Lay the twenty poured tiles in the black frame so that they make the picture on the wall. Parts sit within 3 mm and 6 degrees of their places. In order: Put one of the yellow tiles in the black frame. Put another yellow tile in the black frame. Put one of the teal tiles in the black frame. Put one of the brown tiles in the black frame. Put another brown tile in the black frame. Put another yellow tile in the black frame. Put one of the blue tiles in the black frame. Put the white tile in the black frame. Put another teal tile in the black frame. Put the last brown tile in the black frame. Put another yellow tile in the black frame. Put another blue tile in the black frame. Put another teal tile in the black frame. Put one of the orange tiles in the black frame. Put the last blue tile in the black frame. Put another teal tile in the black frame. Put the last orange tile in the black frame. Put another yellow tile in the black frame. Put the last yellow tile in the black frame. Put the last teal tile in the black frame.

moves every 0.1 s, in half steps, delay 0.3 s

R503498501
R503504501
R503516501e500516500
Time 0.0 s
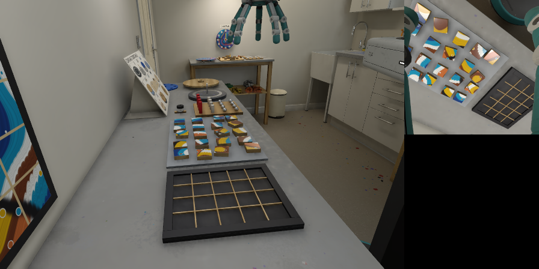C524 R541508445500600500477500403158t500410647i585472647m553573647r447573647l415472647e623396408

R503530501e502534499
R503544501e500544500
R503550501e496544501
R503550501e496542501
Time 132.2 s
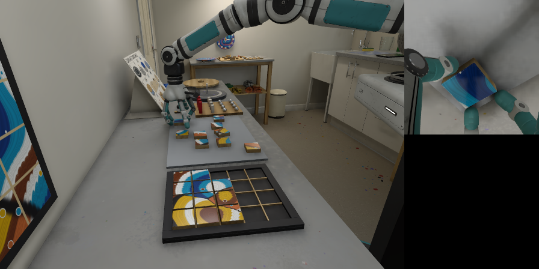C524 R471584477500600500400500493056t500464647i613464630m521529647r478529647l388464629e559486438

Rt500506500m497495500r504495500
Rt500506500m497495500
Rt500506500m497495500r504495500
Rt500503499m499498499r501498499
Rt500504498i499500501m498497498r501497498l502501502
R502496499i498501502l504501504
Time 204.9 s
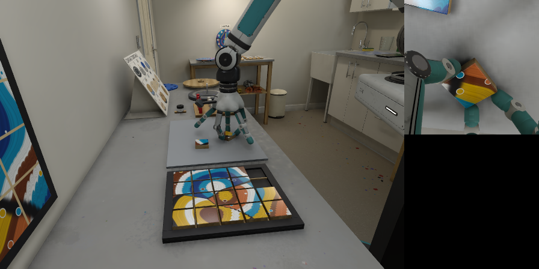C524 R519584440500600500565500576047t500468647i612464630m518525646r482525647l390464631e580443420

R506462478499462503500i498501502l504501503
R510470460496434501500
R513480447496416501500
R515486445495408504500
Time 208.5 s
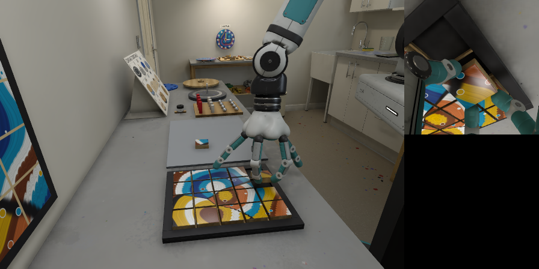C524 R532580370495598479510480403047t500469647i606466635m518526647r481526647l395465635e590433393

R503502503
R504498505
R507498506
hold
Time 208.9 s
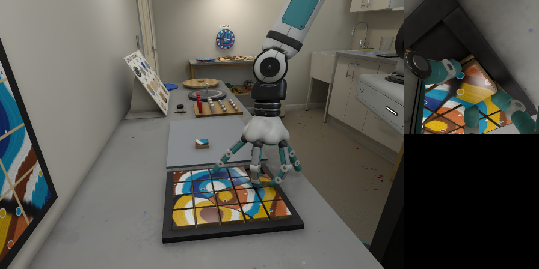C524 R532582370495598479510480403047t500469647i606466635m518526647r481526647l395465635e589434393

hold
Rr501497499
Rt500501500m500499500r501499500
Rt500499500m500501500r500501500
hold
Rt500499500m501501500r499501500
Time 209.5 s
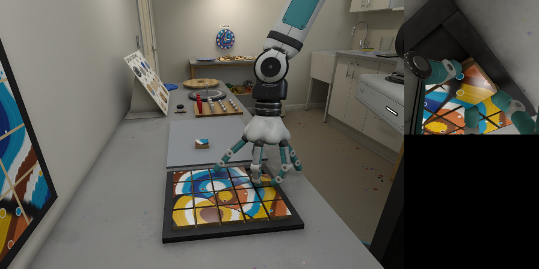C524 R533582370495598479510480403048t500469647i606466635m518526647r481527647l395465635e589434393

Rt500499500
Rt500498500m502502500r498502500
Rt500497500m502502500
Rm502502500
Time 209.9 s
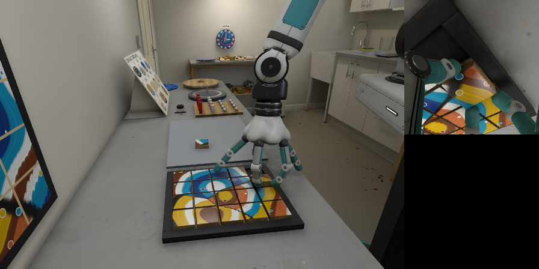C524 R533582370495598479510480403050t500468647i606466635m518528647r481528647l395465635e589434393

Rt500498500i503499497l497499498
Ri505498496m501500500l495499496
R501486502i506498495l494499495
R500470504l496499496
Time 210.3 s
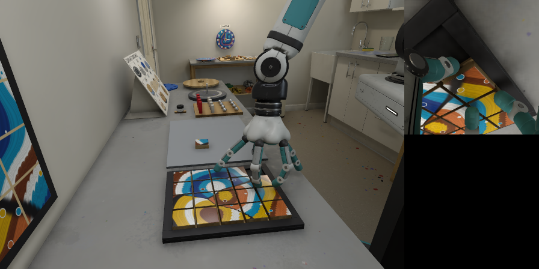C524 R533582370495598479510480403056t500465647i607465634m520530647r479530647l393465634e589434393

R484462526502502499500i502499498l497499497
R465464557506502498500
R445474582509502496500
R435482597511504496500
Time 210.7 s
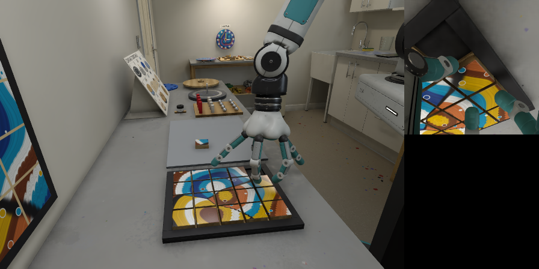C524 R530576374495598480509481402056t500464647i612463630m521529647r479530647l388464630e592432395

R432488600512504497500i501500499
R431490603512504497500
R431494603512504497500
R431496603512504497500
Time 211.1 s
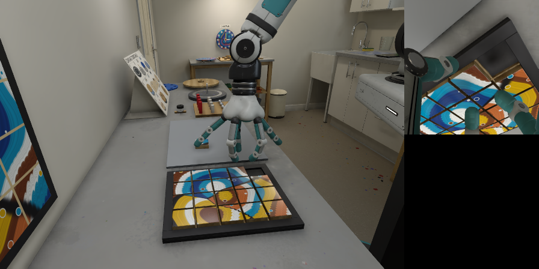C524 R518573392497599487506487401056t500464647i612463630m521529647r479530647l388464629e588435401

R435500597512504497500i502499498
R441502588513504499500
R455510570511504500500
R470520549506502500500i501500499
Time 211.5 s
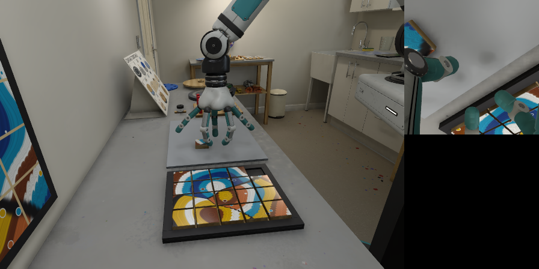C524 R502573416500600496503496400056t500464647i611464631m521529647r479530647l388464629e579441408

R484522526
R496518510
R503510501
Ri502499498
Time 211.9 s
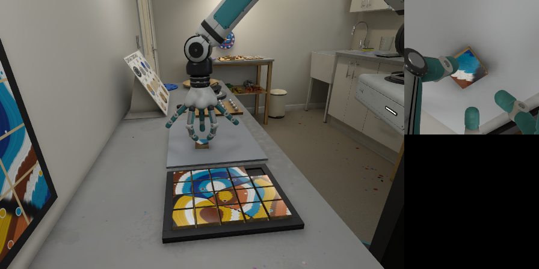C524 R496576425501600499502499400056t500464647i612463630m521529647r479530647l388464629e573448412

hold
hold
R501508502i501500499
R501518502
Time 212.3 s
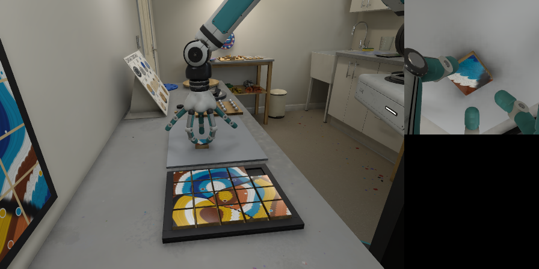C524 R496578425500600500502500400056t500464647i612463630m521529647r479530647l388464629e572449413

R501522502
R503520501
R503514503
R503508501
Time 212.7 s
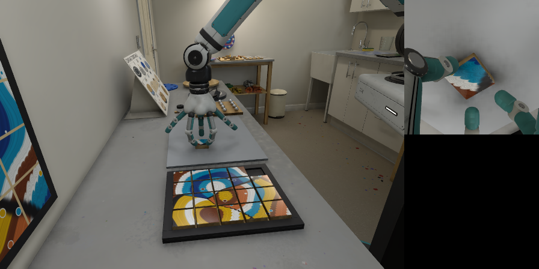C524 R496581425500600500502500400056t500464647i612464630m521529647r479530647l388464629e571450413

hold
R503500501
hold
hold
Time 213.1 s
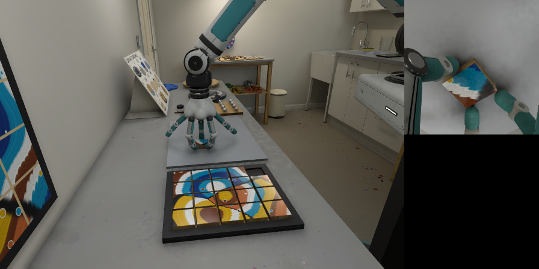C524 R496584425500600500502500400056t500464647i611464631m521529647r479530647l388464629e570452413

hold
Rt500502500m499497500r501497500
Rt500505500m497495500r503495500
Rt500505500
Rt500505500m496495500r504495500
Rt500501500m499499500r502497500
Rt500503499i500500499m498497499r502497499l501500501
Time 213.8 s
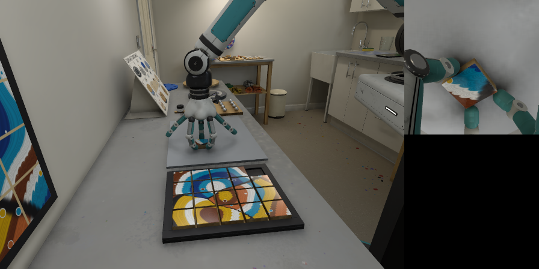C524 R496584425500600500502500400049t500468647i611464631m519526647r481526647l388464629e570452413

R503496501i499500501m499497498r501498498l502501502
R503480501i499500501l503501503
R505464496m500498499r500498499l504501503
R527462470496498501500i499500500l504501504
R555474439493496503500
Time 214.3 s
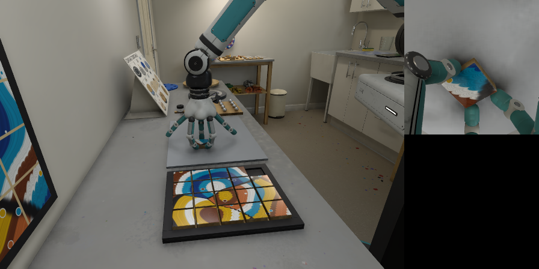C524 R496583425500600500502500400046t500468647i609464633m518525647r482525647l389464631e570451413

R572482417491496504500
R581488407490496502500i498501502l501500500
R584492404488494503500
R583494406488494503500
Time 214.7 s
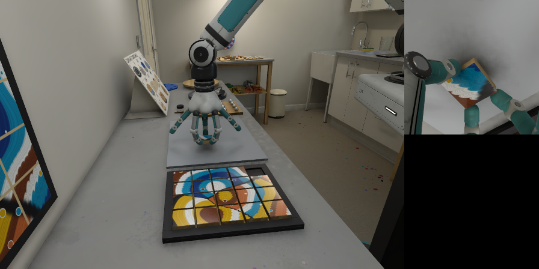C524 R505577413498600496504496400047t500468647i608465633m518525647r482525647l392465634e578442408

R579496412489494504500
R571496420489496504500
R558498436490496502500
R542502453494496500500
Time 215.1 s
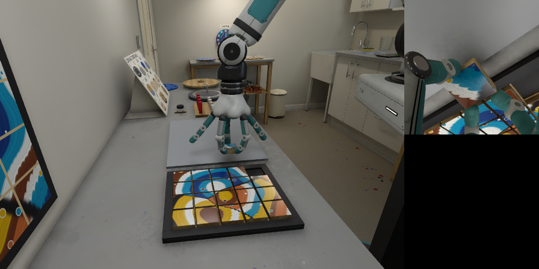C524 R520576395496599489508489401047t500468647i606465635m518525647r482525647l396466637e589434401

R524508473496498500500
R511510489
hold
hold
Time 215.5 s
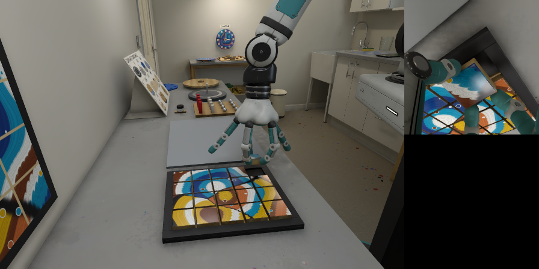C524 R531576382495599484511485402047t500468647i606465635m518525647r482525647l397466637e593431398

hold
R501508504
R501518504
R503520501
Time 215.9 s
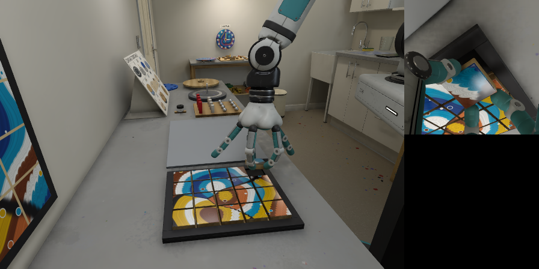C524 R531577381495598483511484402047t500468647i606465635m518525647r482525647l397466637e592432398

R503512501
R503506501
hold
R503500503
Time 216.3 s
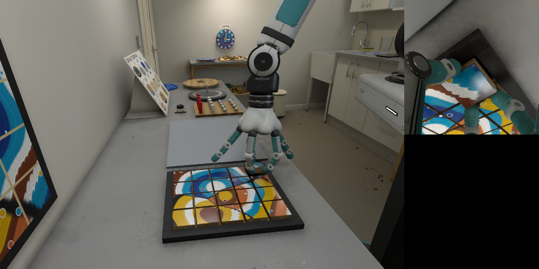C524 R531581382495598483511484402047t500468647i606465635m518525647r482525647l397466637e589434398

R505500507
hold
hold
R503498503501500502500m501497499r500497499l495499496
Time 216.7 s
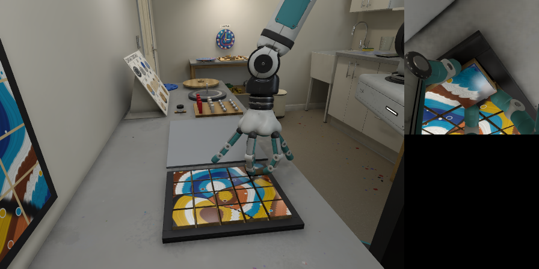C524 R531582382495598483511484402047t500469647i606465635m517526647r482526647l397466637e589434398

hold
hold
Rm501497500r500498500l497499497
Rt500501500m500499500r500499500l500499500
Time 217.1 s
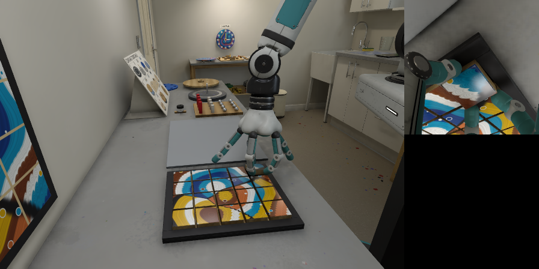C524 R532582382494598483511484402047t500469647i606465635m518526647r481526647l396466637e589434398

Rt500499500m500501500r500501500l501500501
hold
Rt500498500m501501500r499501500
hold
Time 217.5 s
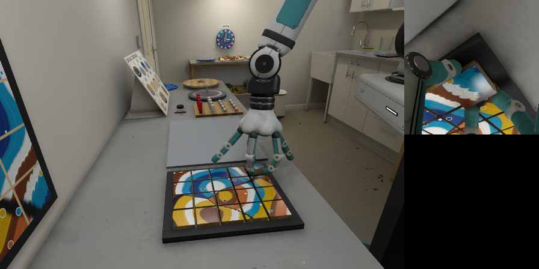C524 R532582382494598483511484402049t500468647i606465635m517527647r481527647l396466637e589434398

Rt500497500m503502500r498502500
Rt500496500m504503500r498502500
Rm503502500
Rm501501500
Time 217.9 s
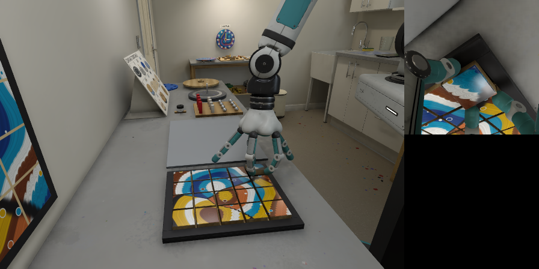C524 R532582382494598483511484402052t500467647i606465635m518528647r480528647l396466637e589434398

R503494501t500498500
R505478502
R511454506502500499500i502499498l497499497
R534428521506500498500t500501500i504499496m500499500l494498495
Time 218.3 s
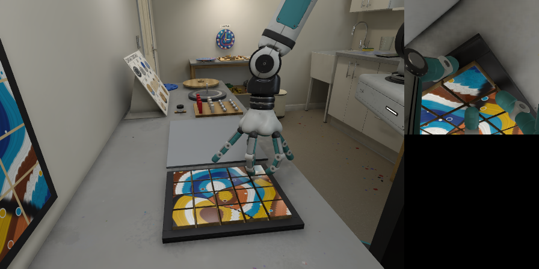C524 R532581382494598483511484402058t500463647i606465635m521530647r479530647l396466637e590433398

R558412537511500496500i505498495r500499499l493498494
R574408550515500494500i505499496l494498494
R578412551517500493500i504499497l496499497
R569426543515500494500l497499497
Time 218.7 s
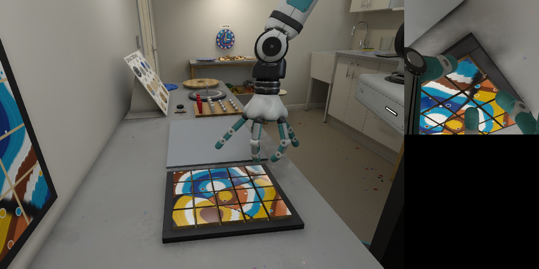C524 R538568386496599487510488401057t500464647i609465632m521530647r479530647l391464633e604426399

R553444535513500495500
R534464525509500496500
R519480514
R509492507
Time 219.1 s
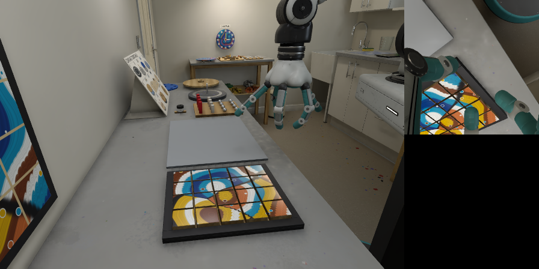C524 R552553396499600498510498401056t500464647i613463629m521530647r479529646l388464630e627420401

hold
hold
hold
hold
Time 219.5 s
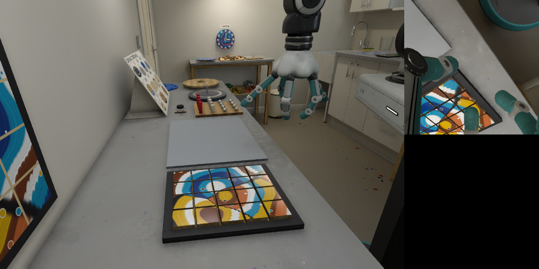C524 R555550397500600500510500400056t500464647i613464629m521530647r479529646l387463629e631420402

hold
hold
hold
hold
R501498504
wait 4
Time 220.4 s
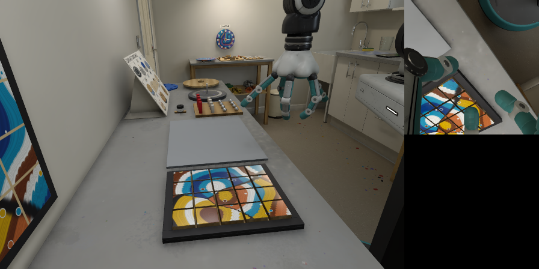C524 R554550398500600500510500400056t500464647i613464629m521530647r479529646l387463629e631420402

hold
hold
hold
hold
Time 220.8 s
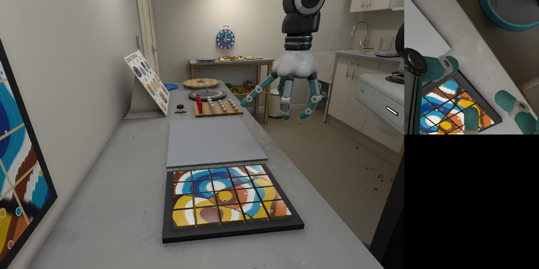C524 R554550398500600500510500401056t500464647i613464629m521530647r479529646l387463629e631420402

hold
hold
hold
hold
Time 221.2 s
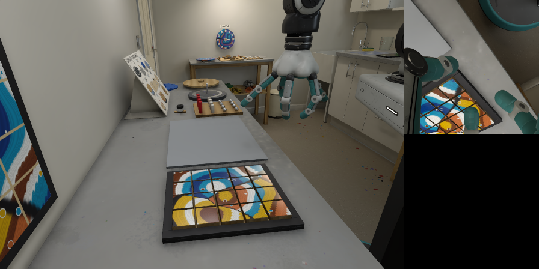C524 R554550398500600500510500401056t500464647i613464629m521530647r479529646l387463629e631420402

done
